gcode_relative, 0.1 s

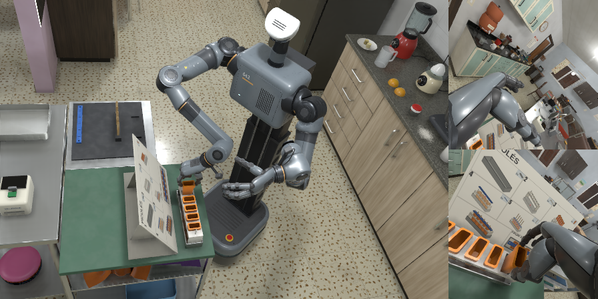R 495 1 1032, 0 -2 -100, 71 -70 2, 32, tips 17 11 124, 26 73 125, 6 45 63, -14 43 56. L 555 217 1363, 34 -93 -16, -92 -36 14, 96, tips 17 13 122, 29 -106 123, 6 -107 125, -18 -107 121. Base. Camera 1258 572 2351, -58 -33 -75, -65 74 17

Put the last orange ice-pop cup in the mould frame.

T1 G91 G1 X0.0 Y-0.8 Z-10.4 A0.0 B0.0 C0.0 S16.9
